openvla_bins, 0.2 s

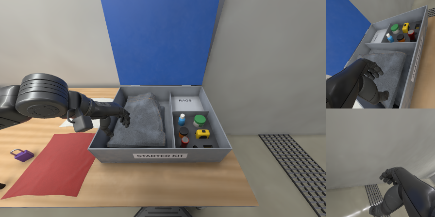R 528 -47 332, 20 53 83, 62 -72 31, 78, tips 15 0 124, 21 93 126, 4 93 125, -13 93 122, -27 92 108. L -166 76 406, -2 75 66, -63 50 -59, 45, tips 14 -17 125, 21 -76 126, 4 -77 125, -13 -78 121, -28 -79 109. Base. Head 0 38. Camera 527, 0 -72 -69

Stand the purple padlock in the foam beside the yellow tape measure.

128 128 128 128 128 128 208 128 128 128 128 128 128 128 128 128 128 128 128 128 128 128 98 128 128 127 111 112 118 128 128 128 128 128 128 128 128 128 128 128 128 128 128 128 128 128 128 128 128
